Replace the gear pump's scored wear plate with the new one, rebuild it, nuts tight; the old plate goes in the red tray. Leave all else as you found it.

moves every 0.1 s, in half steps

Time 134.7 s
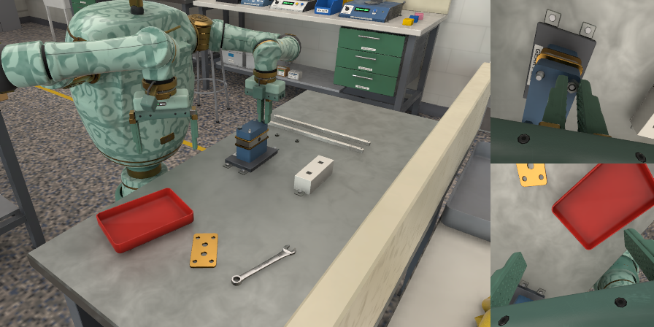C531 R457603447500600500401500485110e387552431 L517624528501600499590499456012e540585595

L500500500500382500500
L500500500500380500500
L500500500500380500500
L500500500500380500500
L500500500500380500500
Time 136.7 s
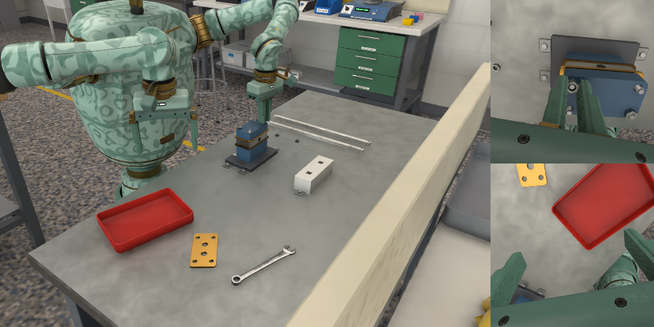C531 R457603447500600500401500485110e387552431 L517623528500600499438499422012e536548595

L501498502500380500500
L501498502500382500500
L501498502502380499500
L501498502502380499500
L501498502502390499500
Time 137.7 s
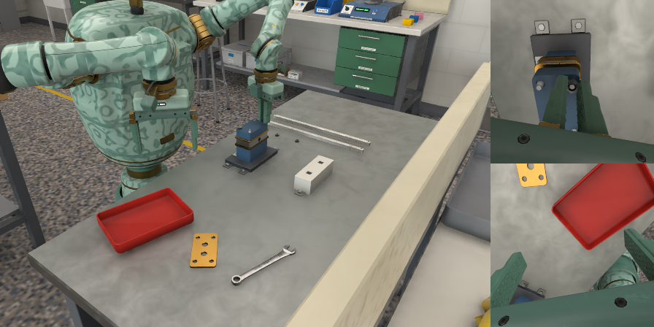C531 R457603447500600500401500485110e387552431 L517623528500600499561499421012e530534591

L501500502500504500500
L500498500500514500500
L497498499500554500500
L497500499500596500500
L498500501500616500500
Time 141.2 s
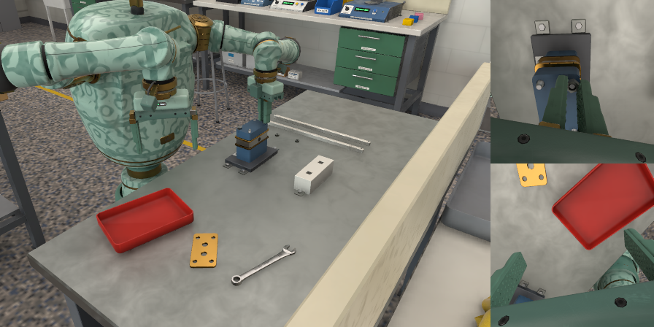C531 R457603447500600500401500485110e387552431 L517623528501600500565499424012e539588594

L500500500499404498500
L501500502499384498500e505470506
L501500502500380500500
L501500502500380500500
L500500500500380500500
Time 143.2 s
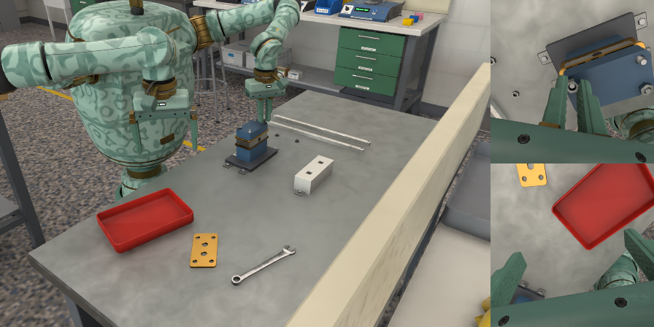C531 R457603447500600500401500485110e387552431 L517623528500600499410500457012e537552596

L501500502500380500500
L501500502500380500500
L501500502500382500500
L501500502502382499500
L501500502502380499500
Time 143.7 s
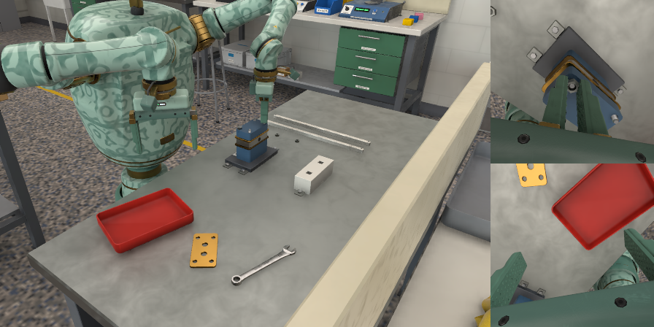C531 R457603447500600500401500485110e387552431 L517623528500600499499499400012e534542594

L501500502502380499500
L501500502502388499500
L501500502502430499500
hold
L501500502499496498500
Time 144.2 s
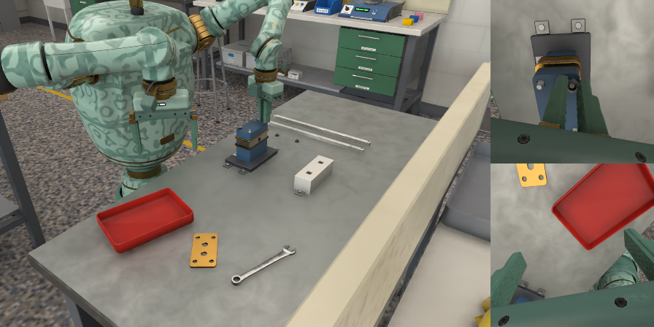C531 R457603447500600500401500485110e387552431 L517623528501600499560499420012e529534591

hold
L501500502500502500500
hold
hold
L501500502502504499513
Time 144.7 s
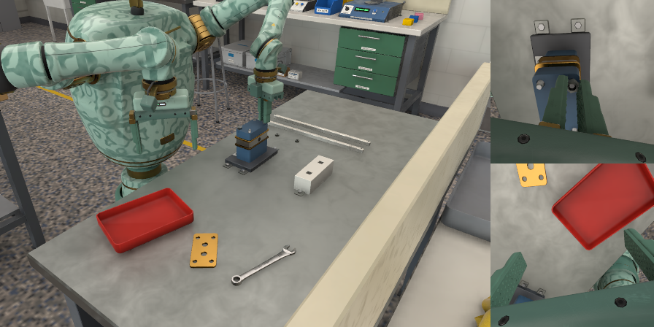C531 R457603447500600500401500485110e387552431 L517623528501600499560499420012e529534591

L501500502502514499500
L498500501500554500500
L498498501500596500500
L498500501500616500500
L500500500500620500500
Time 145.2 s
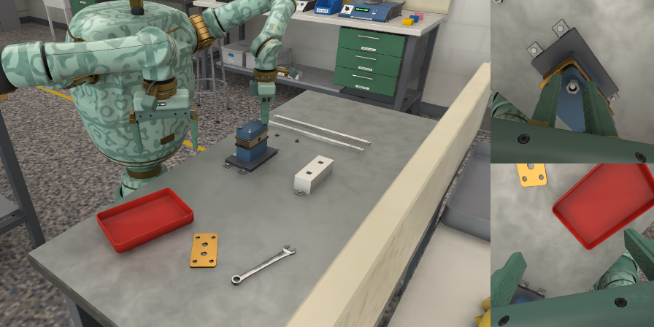C531 R457603447500600500401500485110e387552431 L517623528501600499493499400025e533540593

L498500501500620500500
L498500501500618500500
L498500501500618500500
L500498500500620500500
L500500500501620502500
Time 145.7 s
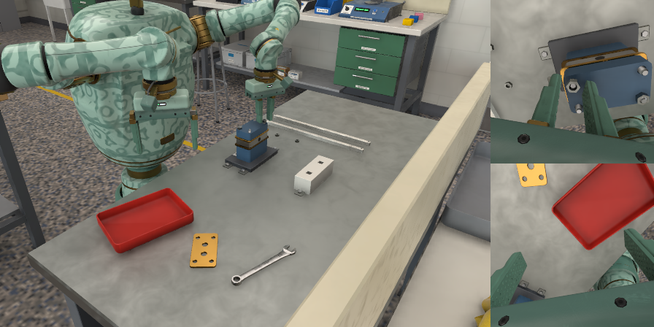C531 R457603447500600500401500485110e387552431 L517623528500600499407500463025e537551596

L498500501501620502500
L498500501500618500500
L500500500500618500500
L500500500500620500500
L498498501498620501500
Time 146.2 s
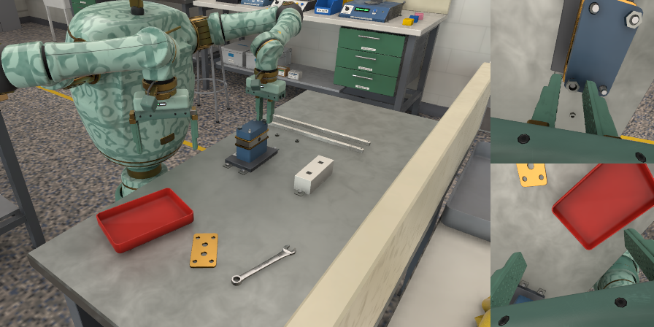C531 R457603447500600500401500485110e387552431 L517623528500600500426500567025e539560597

L498498501498618501500
L500500500500618500500
L500500500499620498500
L498500501500620500500
L498500501500620500500
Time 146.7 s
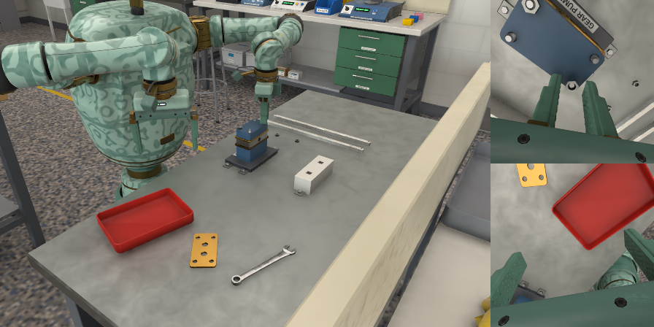C531 R457603447500600500401500485110e387552431 L517623528500600500528500596025e540569597

L500500500500618500500
L500500500500618500500
L498500501500620500500
L498500501498620501500
L500498500498620501500
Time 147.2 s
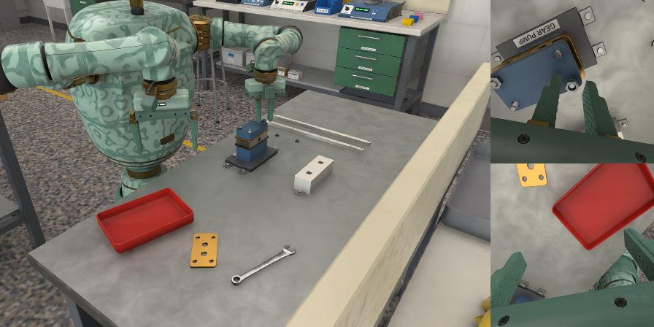C531 R457603447500600500401500485110e387552431 L517623528500600500599500517025e541578596

L500498500500618500500
L498500501500618500500
L498500501500620500500
L498500501500612500475
L500500500500570500500
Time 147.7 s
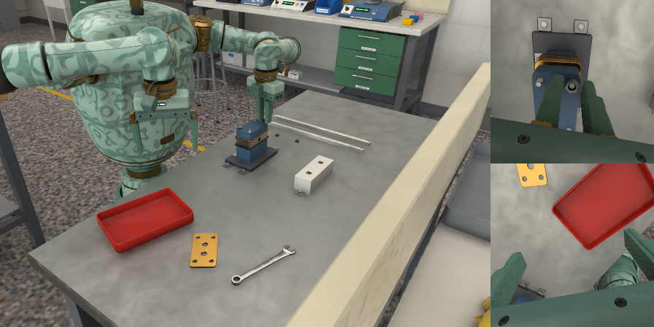C531 R457603447500600500401500485110e387552431 L517623528501600499563499423013e539587595

hold
hold
L500500500499492498500
L500500500499450498500
L500500500500404500500
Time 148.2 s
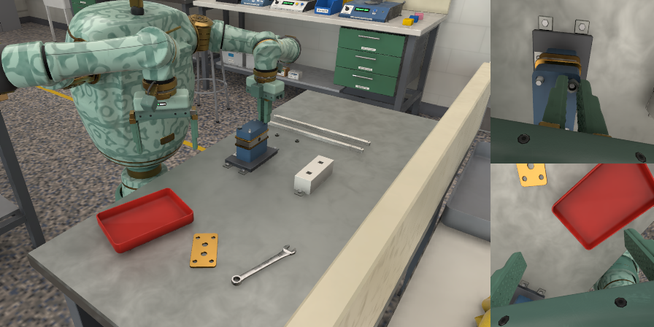C531 R457603447500600500401500485110e387552431 L517623528501600499578499438012e539587595

L501500502500384500500e505468509
L501500502500380500500
L501500502500380500500
L501500502500380500500
L500500500502380499500
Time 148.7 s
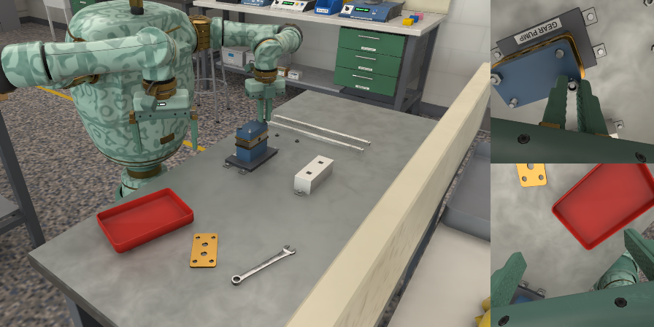C531 R457603447500600500401500485110e387552431 L517623528500600499590500543012e540577596

L501500502502380499500
L501500502500380500500
L501500502500382500500
L501500502502382499500
L501500502502380499500
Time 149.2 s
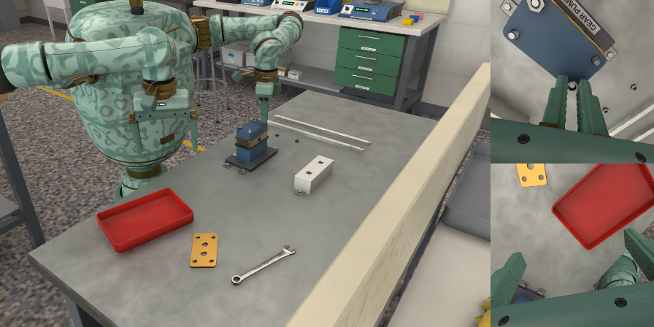C531 R457603447500600500401500485110e387552431 L517623528500600500501500600012e540568597

L501500502502380499500
L501500502502380499500
L501500502500380500500
L501500502500380500500
L501500502502382499500
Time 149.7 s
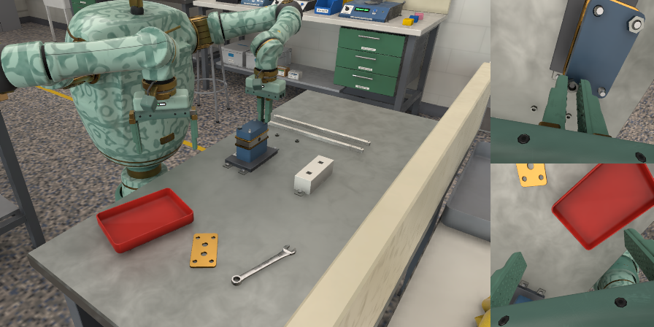C531 R457603447500600500401500485110e387552431 L517623528500600499410500543012e539559597

L501500502502382499500
L501500502500380500500
L501498502500380500500
L501498502500380500500
L501498502502380499500
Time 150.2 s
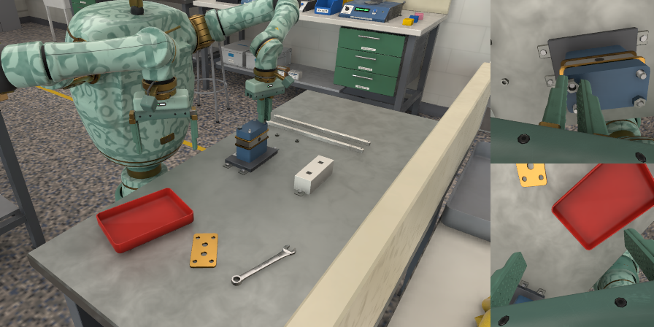C531 R457603447500600500401500485110e387552431 L517623528500600498422499438012e537549596

L501498502502380499500
L501496502500382500500
L501494502500382500500
L501492502500380500500
L501492502502380499500
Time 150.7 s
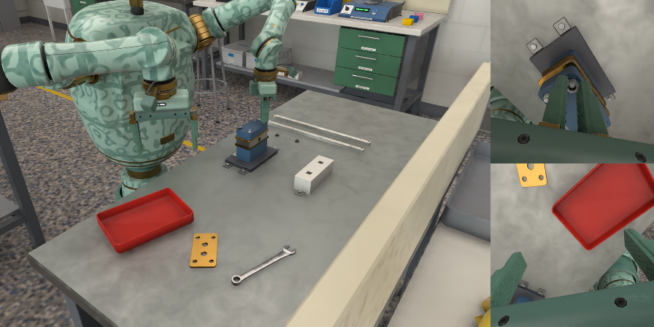C531 R457603447500600500401500485110e387552431 L517623528500600499522499403012e532539593

L501490502502388499500
L501490502501430497500
hold
hold
hold
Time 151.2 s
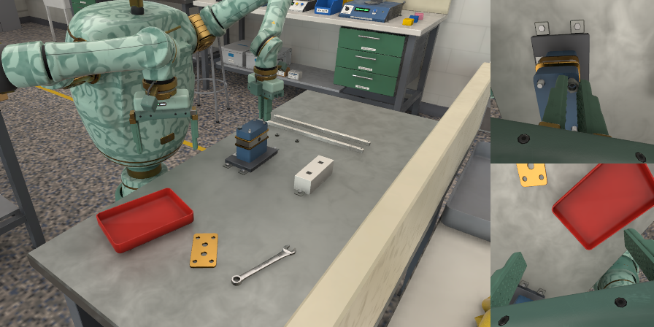C531 R457603447500600500401500485110e387552431 L517621528501600499560499420012e529533591

L509482504500520500500
L524470512500544500500
L553480524498574501500
L579498533500598500500e538574568
L590506538500610500500e534582565
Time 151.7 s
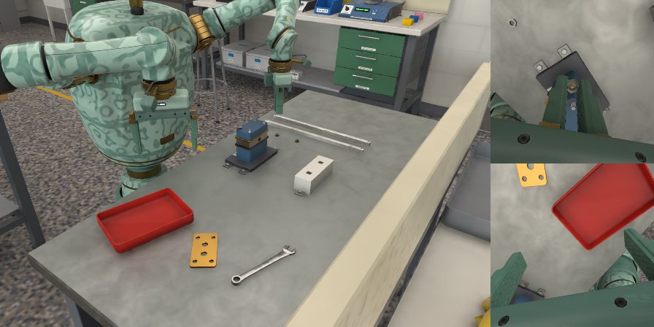C531 R457603447500600500401500485110e387552431 L530618534501600498502498400012e533541602

L593510539500612500500e523570556
L588520537501612497500
L582536536501614497500
L567558528500614500500
L551578520500614500500
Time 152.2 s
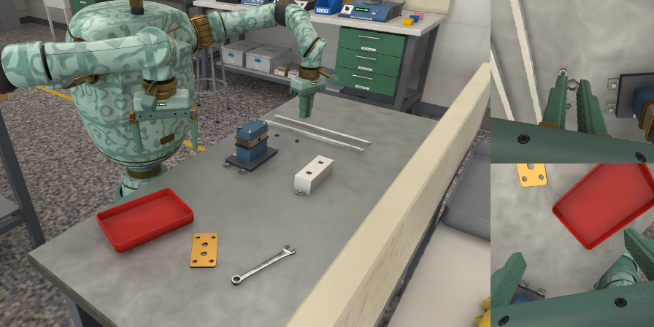C531 R457603447500600500401500485110e387552431 L552628543499600499414499448012e538559613

L530590514499614498500
L513594507499610498500
L503582501499592498500
L499564498497570499500
L498544496497540499500
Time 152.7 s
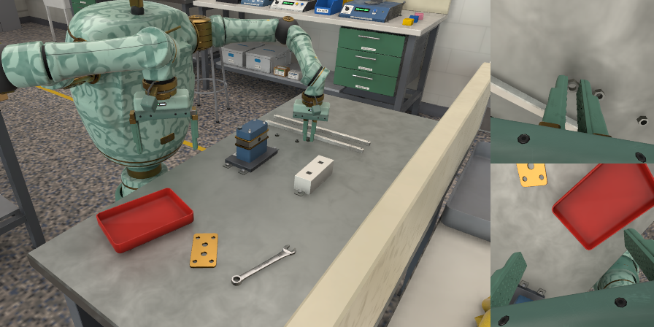C531 R457603447500600500401500485110e387552431 L555649544499600499404500528012e539575613

L497530499e501508497
L497516499
L497504499500502500500
hold
L498500501500500500500
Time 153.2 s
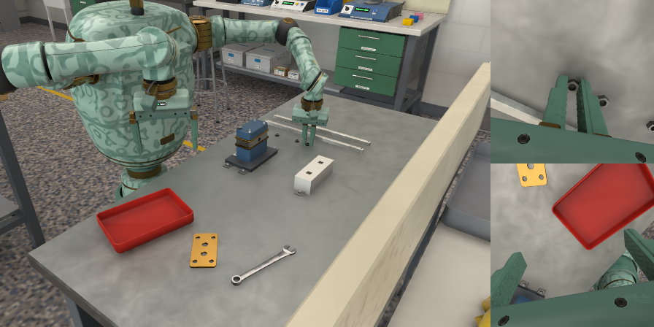C531 R457603447500600500401500485110e387552431 L555652544500600499405500532012e540576612

L498500501500498500513
hold
hold
hold
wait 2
L500478500500520500500
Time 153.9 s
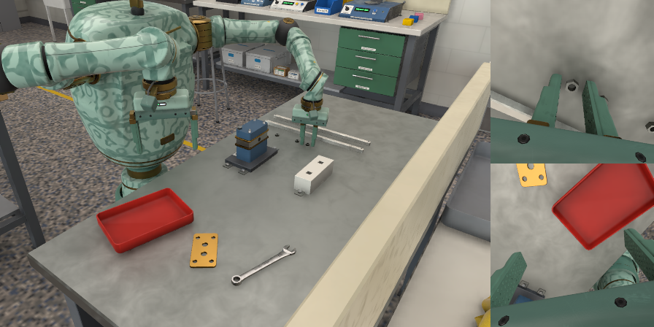C531 R457603447500600500401500485110e387552431 L555652544500600499405500532025e540576612

L499454498500544500500
L496432497500572500500
L492422497500596500500
L484420495500608500500
L475426491500610500500
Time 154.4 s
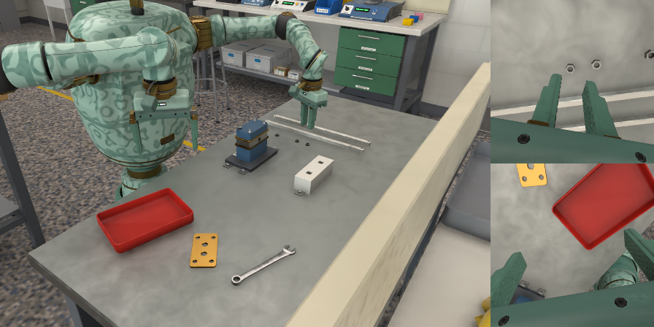C531 R457603447500600500401500485110e387552431 L553633543500600499458501591025e539571614

L464432483500610500500
L453440480500610500500e501480481
L441452474500610500500
L435464471500610500500
L430480469501610502500
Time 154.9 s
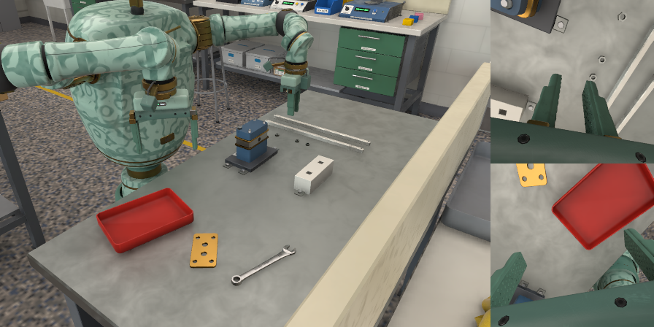C531 R457603447500600500401500485110e387552431 L538620536501600500557500582025e540568610

L427488468501610502500
L426492467500608500500
L424496468500608500500
L425498469500608500500
L427496468500610500500
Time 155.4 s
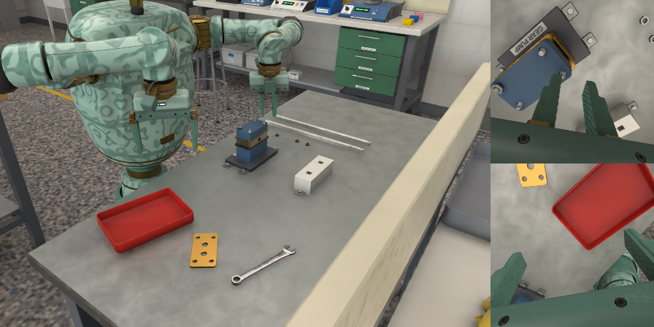C531 R457603447500600500401500485110e387552431 L518618527502600500600498494025e541572597

L426496467501610502500
L426498467501608502500
L430498469500602500500
L437502475498592501500
L458512484499572503500
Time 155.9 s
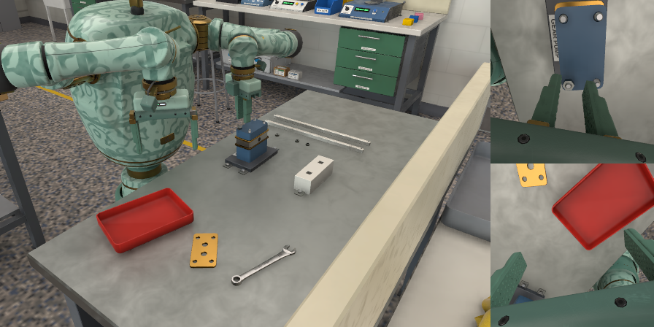C531 R457603447500600500401500485110e387552431 L500619519501600499554499416025e538578580

L480522492501550502500
L494526497500526500500
L497526499
L498516501
hold
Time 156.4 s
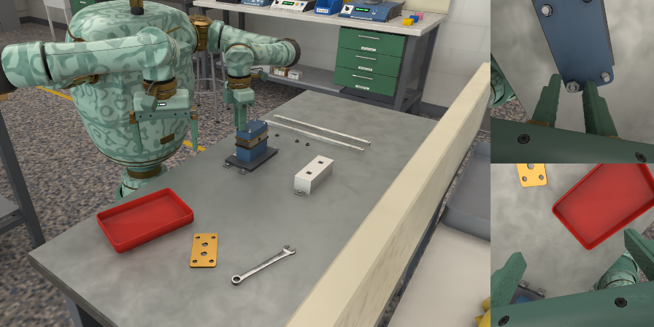C531 R457603447500600500401500485110e387552431 L498624518501600499539499408025e537585578

hold
hold
L501500502500500500475
hold
hold
hold
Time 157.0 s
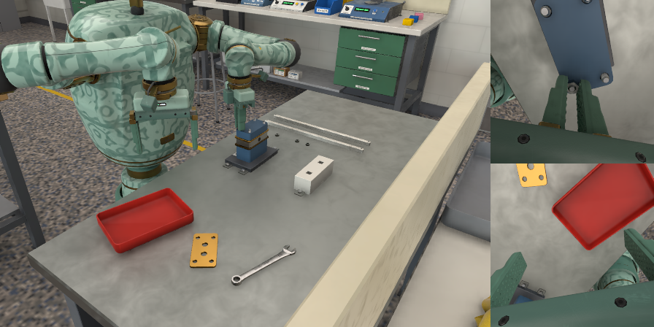C531 R457603447500600500401500485110e387552431 L498624518501600499539499408012e537585578

L498498501500474500500
L498498501500428500500
L498498501500396500500
L499498503500386500500
L499498503500384500500
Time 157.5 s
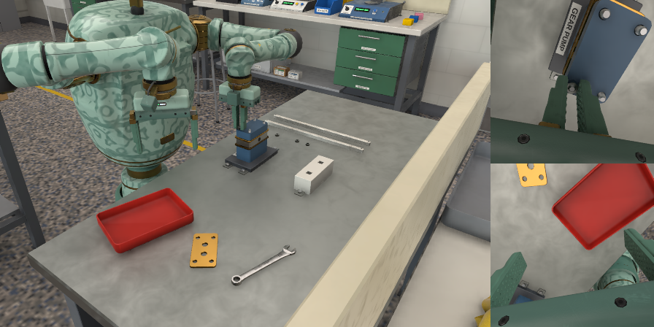C531 R457603447500600500401500485110e387552431 L498624518501600499593499462012e538578579

L499498503502384499500
L501498502502384499500
L501498502500384500500
L501498502500384500500
L501498502502386499500
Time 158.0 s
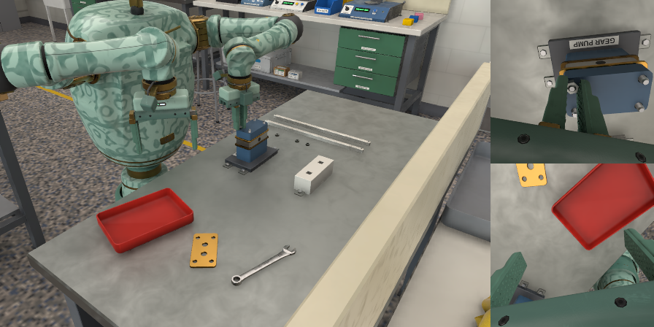C531 R457603447500600500401500485110e387552431 L498624518500600500577500564012e538566579

L501498502502386499500
L501498502502384499500
L501498502502384499500
L501498502502386499500
L501498502502384499500
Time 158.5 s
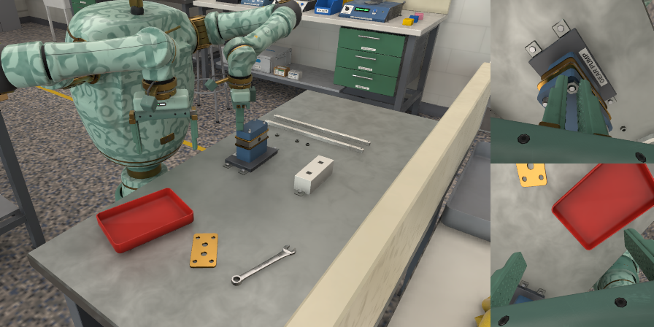C531 R457603447500600500401500485110e387552431 L498624518499600499480500598012e536556579

L501498502502384499500
L501498502502384499500
L502498504502386499500
L500498504502386499500
L500498504502384499500
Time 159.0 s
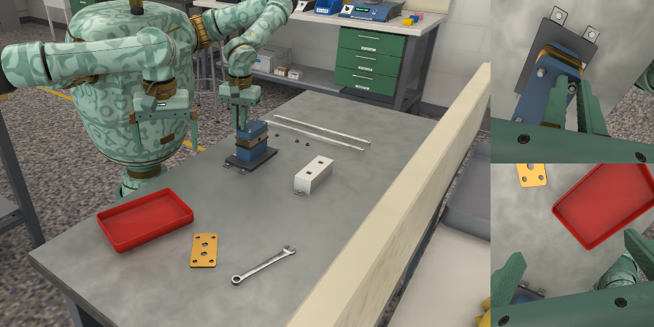C531 R457603446500600500401500485110e387552431 L498624518499600498404500528012e532545578

L499498503502386499500
L499498503502386499500
L499498503502384499500
L499498503502384499500
L499498503502386499500e468460487
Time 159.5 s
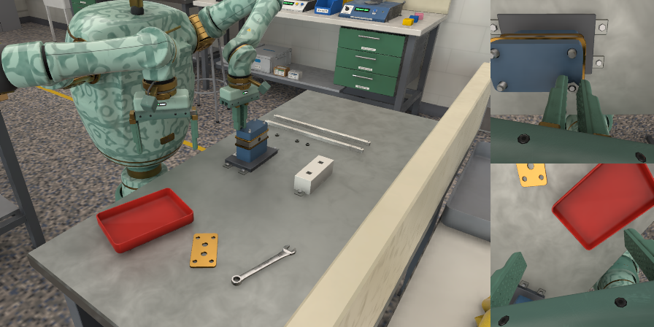C531 R457603447500600500401500485110e387552431 L498624518501600499431499428012e525533575

L499498503500386500500e480478492
L499498503500384500500e496498497
L499498503500384500500e494494497
L498498501500384500500
L498498501500386500500
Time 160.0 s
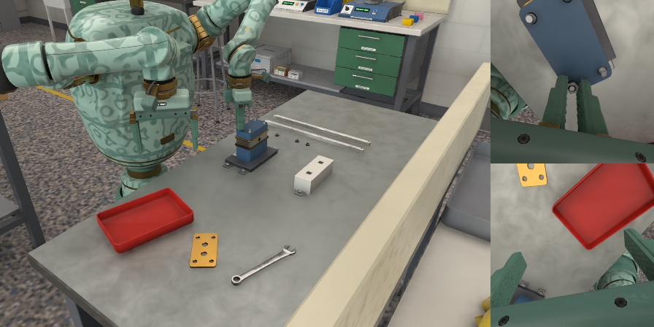C531 R457603447500600500401500485110e387552431 L498624518501600499531499405012e520528573

L498498501500412500500
L500498500500456500500
hold
hold
L500498500500504500513
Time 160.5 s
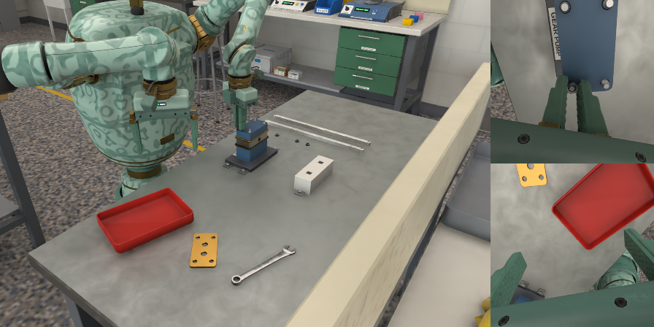C531 R457603447500600500401500485110e387552431 L498624518501600499558499418012e515523571

L498498501500512500500
L498498501500552500500
L499500503500596500500
L501500502500616500500
L500500500500620500500
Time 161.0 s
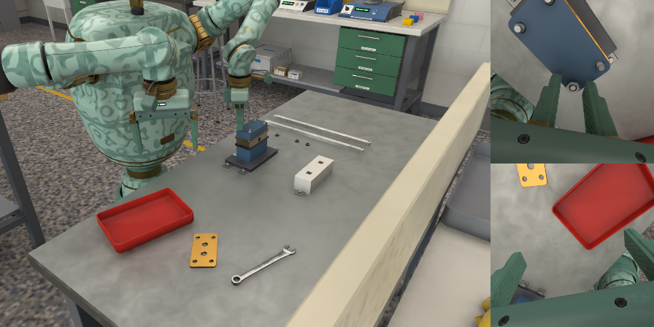C531 R457603447500600500401500485110e387552431 L498624518501600499490499401025e522530574

L499500498500620500500
L498500501500618500500
L499500503500618500500
L498500501500620500500
L500500500500620500500
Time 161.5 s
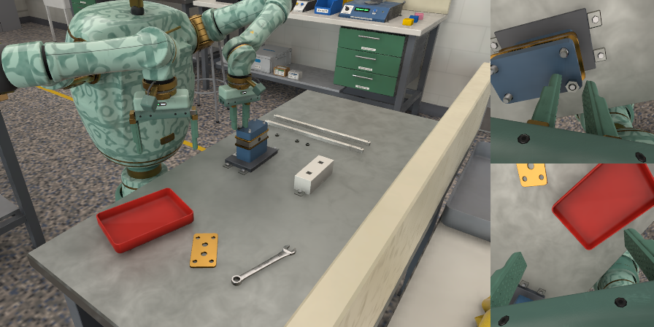C531 R457603447500600500401500485110e387552431 L498624518500600499406500466025e531543578

L500500500501618502500
L498500501501618502500
L498500501500620500500
L498500501500620500500
L498498501500618500500
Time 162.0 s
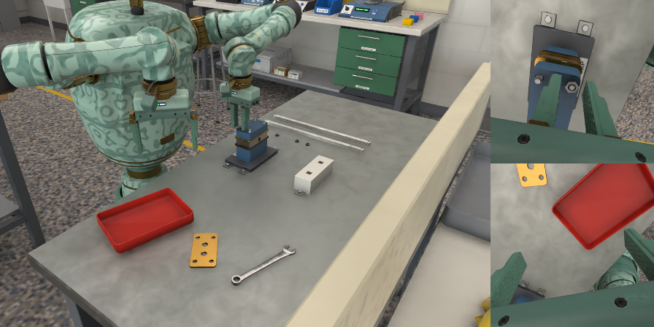C531 R457603447500600500401500485110e387552431 L498624518500600500428500570025e535555579

L500498500498618501500
L500500500498620501500
L499500503500620500500
L498500501500618500500
L498500501500620500500
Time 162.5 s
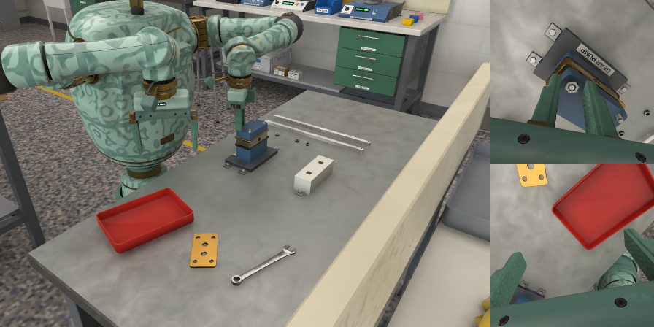C531 R457603447500600500401500485110e387552431 L498624518500600500531500595025e538566579

L500500500500620500500
L501500502498618501500
L498500501498618501500
L498500501500620500500
L500500500500620500500e497546495
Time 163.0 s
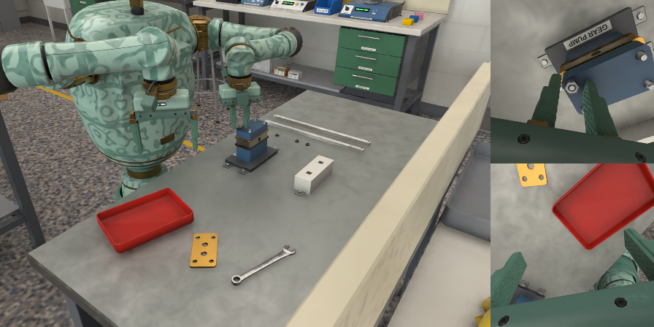C531 R457603447500600500401500485110e387552431 L498624518501600500599499513025e538577578

L500500500500618500500
L498500501500618500500
L498498501500620500500
L498498501500612500475e491542496
L500500500500570500500
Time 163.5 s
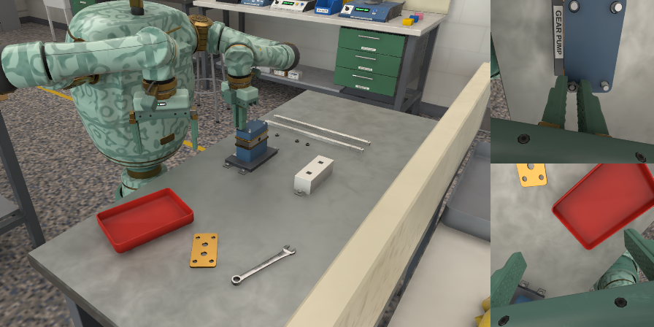C531 R457603447500600500401500485110e387552431 L498624518501600500561499421013e536588577

hold
hold
L500500500500490500500
L500500500500450500500
L500500500500406500500
